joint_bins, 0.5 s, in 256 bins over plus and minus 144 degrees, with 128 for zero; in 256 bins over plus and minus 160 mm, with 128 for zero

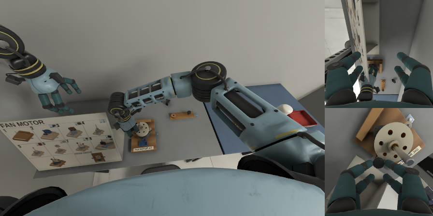R joints 85 -7 -107 82 -89 69 50, 353 133 909, -5 7 -100, -77 -64 0, 23, tips 18 -20 131, 19 20 131, -19 17 131, -19 -18 130. L joints 119 72 -108 114 -78 96 39, 420 312 1115, 0 0 -100, 100 -3 0, 77, tips 18 47 131, 19 -47 131, -19 -47 131, -19 46 131. Torso joints 764. Base. Head -8 57. Camera 123 -7 1450, 53 -8 -84, -14 -99 0

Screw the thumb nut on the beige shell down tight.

129 128 128 129 125 126 166 10 128 133 125 128 119 124 128 119 124 128 138 124 128 128 128 128 128 128 128 176 128 128 128 128 128 128 128 128 128 128 128 128 128 128 128 128 128 128
